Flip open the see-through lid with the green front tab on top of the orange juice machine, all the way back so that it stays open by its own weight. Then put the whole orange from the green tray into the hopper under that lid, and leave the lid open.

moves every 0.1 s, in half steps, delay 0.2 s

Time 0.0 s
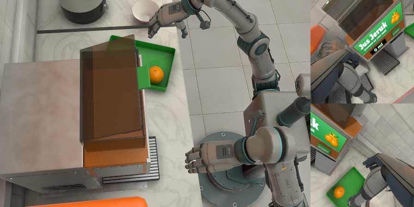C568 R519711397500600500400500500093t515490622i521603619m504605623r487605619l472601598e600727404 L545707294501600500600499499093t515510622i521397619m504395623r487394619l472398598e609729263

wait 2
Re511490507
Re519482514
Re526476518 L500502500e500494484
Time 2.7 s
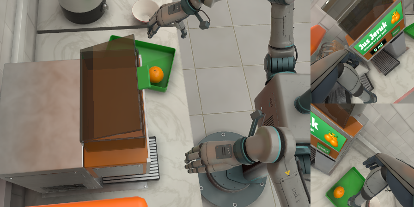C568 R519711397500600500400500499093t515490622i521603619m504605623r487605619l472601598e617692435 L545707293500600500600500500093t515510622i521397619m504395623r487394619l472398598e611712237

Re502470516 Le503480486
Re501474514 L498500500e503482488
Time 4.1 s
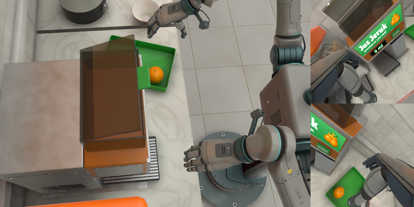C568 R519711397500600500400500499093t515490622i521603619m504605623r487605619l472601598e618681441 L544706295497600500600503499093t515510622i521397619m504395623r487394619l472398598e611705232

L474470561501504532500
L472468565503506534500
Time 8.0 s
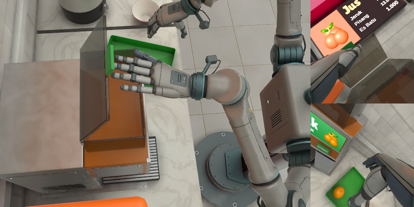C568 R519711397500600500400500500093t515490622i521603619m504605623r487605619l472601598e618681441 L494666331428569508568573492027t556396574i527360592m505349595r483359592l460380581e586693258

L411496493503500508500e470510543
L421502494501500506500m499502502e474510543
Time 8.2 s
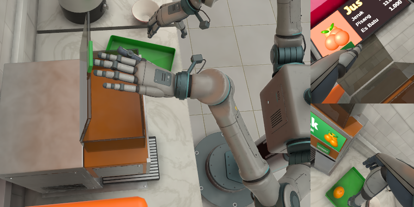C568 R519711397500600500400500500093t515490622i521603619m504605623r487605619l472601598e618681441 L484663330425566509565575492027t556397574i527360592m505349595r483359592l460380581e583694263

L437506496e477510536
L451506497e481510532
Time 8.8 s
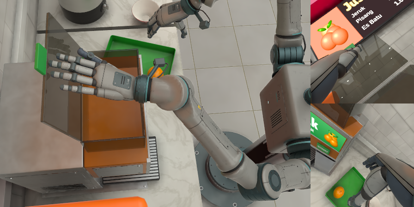C568 R519711397500600500400500499093t515490622i521603619m504605623r487605619l472601598e618681441 L463664328422562509561578492027t556397574i527360592m504350596r483359592l460380581e575697275

Lm499502503
Lm499503503
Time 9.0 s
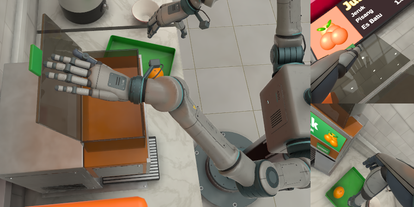C568 R519711397500600500400500499093t515490622i521603619m504605623r487605619l472601598e618681441 L461664328422562509561579492027t556397574i527360592m505350596r483359592l460380581e575697277

L498504500
Lm500502502
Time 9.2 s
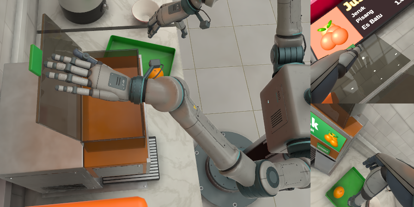C568 R519710397500600500400500499093t515490622i521603619m504605623r487605619l472601598e618681441 L461664328422561509561579492026t556397574i527360592m505350597r483359592l460380581e575697277

R498512500500498498500t500505500i500496501m500495500r500495500l500497502 L506504499m500503504
R496530504500494498500e486524523 L524502502m500503503
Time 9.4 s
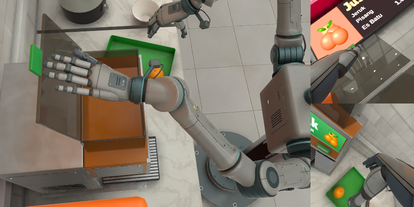C568 R519711397500600500400500499093t515490622i521603619m504605623r487605619l472601598e618681441 L461664328421561509561579492026t556397574i527360592m504351597r483359592l460380581e575697276

R493554509500490496500t500501500i500499500m500499500e474546543 L550504499500500496500m500503503
R491576513497484494500t500511502i500495502m500497501e467566553 L574508493499500494500m500498498
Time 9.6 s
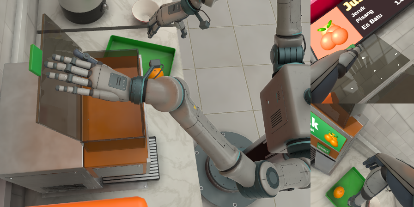C568 R519711397501600500400501499093t515491622i521603619m504604623r487605620l472601599e617681441 L461664328422561509561579492026t556397574i527360592m504351597r483359592l460380581e575697276

R491592515497482494500t500501500i500499500m500499500e465580558 L588514479501498492500m500498498
R492604517499480494500e471582551 L593520463501496488500m500498498
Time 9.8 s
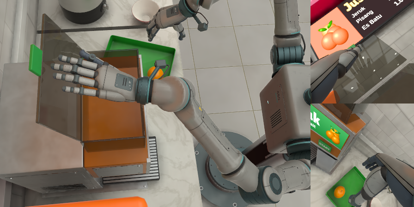C568 R518717398502600500400502495091t515494622i521600620m504601623r488601620l472599600e615686445 L466665328422562509562578492025t556397574i527360592m504354600r483359592l460380581e577697271

R490606517499478494500t500501500i500501500e481566536 L592524453499496486500m500499499
R490612517497478494500t500498499e489554527 L594528451498498484500
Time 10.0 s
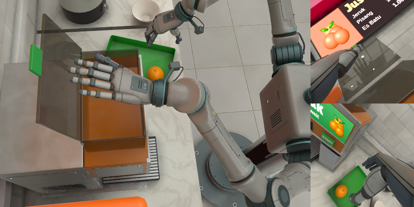C568 R518727400504600499401504488085t515499623i521598621m504600623r488600620l472598600e611695452 L476666326423564509563577493026t556397574i527360592m504352598r483359592l460380581e581696263

R489608515497478494500 L592528453498498484500m500499499
R490608517499478494500 L592528453498496482500
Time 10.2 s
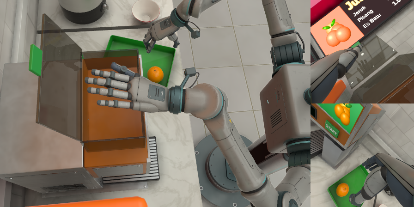C568 R517738402506600499402506480087t515497622i521599621m504600623r488600619l472598600e609702456 L486669321426567507567574494026t556397574i527360592m504351598r483359592l460380581e586697255

R488610521499478494500 L594528453498496482500
R488608521497480494500 L594528455500496482500e550518453
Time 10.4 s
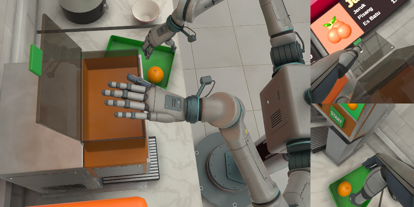C568 R516747403508600499404507474087t515498622i521599621m504600623r488600619l472598600e608707458 L493671317429570507569572494026t556397574i527360592m504351597r483359592l460380581e591698248

R490604517497482494500 L592528455500496482500e548524455
R493594513500486496500 L592528455498496482500e548522461
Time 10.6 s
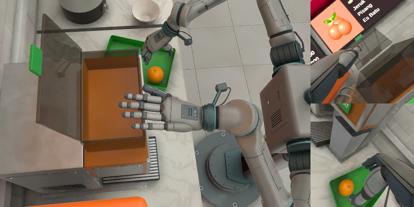C568 R514762405511599499407510464088t515496622i521599621m504600623r488600619l472598600e606711459 L506675311434575505574567495026t556397574i527360592m504350597r483359592l460380581e597700242

R497576508500492498500 L592528455498496482500e551522463
R498554504500496500500 L594528455498496482500e551524467
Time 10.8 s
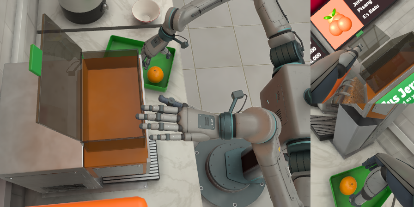C568 R513773407514599499410512458089t515496622i521599621m504600623r488600619l472598600e604715460 L516678306438578504578562497026t556397574i527360592m504350597r483359592l460380581e603702237

R500530502 L590526457498496484500e545526471
L583524462498496484500
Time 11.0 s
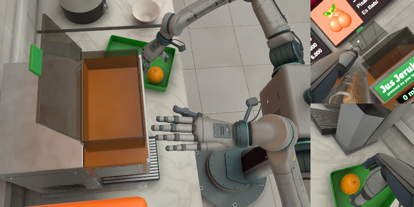C568 R513782408515599500412513454089t515496622i521599621m504600623r488600619l472598600e602717460 L526682301442582503582558497026t556397574i527360592m504350597r483359592l460380581e608705233

L565520469499498486500
L544514480499498490500
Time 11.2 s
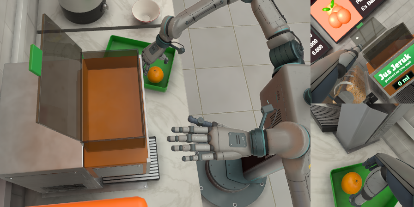C568 R513786409515599500412513454089t515496622i521599621m504600623r488600619l472598600e602718460 L536685296447585502585553499026t556397574i527360592m504350597r483359592l460380581e613708229

L527508487499500492500
hold
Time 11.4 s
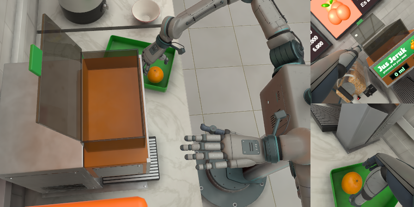C568 R513786408514599500412513454089t515496622i521599621m504600623r488600619l472598600e602718460 L543687293450586501586550499026t556397574i527360592m504350597r483359592l460380581e617711227

L500500500500500498500
L498500500
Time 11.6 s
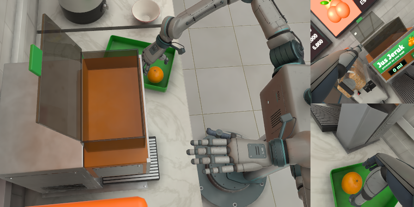C568 R513786408514599500412513454089t515496622i521599621m504600623r488600619l472598600e602718460 L547688291453588501588547499026t556397574i527360592m504350597r483359592l460380581e619712226

hold
R500508498
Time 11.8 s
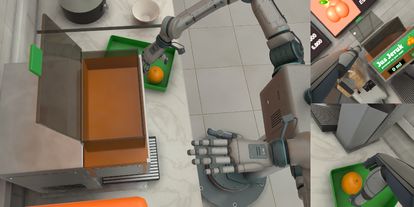C568 R513786409514599500412513454089t515496622i521599621m504600623r488600619l472598600e602718460 L548688291453588501588547499026t556397574i527360592m504350597r483359592l460380581e619712226

R502524498
R504540498 L500500500
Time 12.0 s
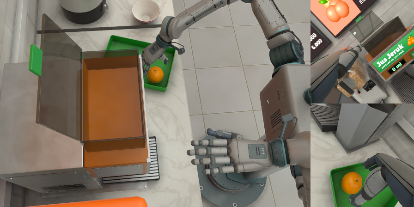C568 R513786409514599500412513454089t515496622i521599621m504600623r488600619l472598600e602718460 L547688291453588501588547499026t556397574i527360592m504350597r483359592l460380581e619712226

R504550498
R504550498
